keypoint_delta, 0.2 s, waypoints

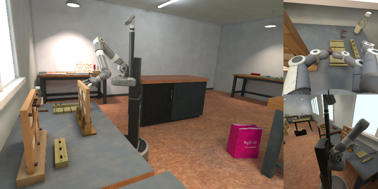R -568 327 1578, -79 50 -37, -43 -2 90, 7, tips 0 -17 158, 30 95 176, 0 13 160, -30 95 176. Base. Camera 567, 1 22 97, 100 -5 0

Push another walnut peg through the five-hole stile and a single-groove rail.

R540496481482463500488463487t500507497i500500500m500490495r500500500 B500500500
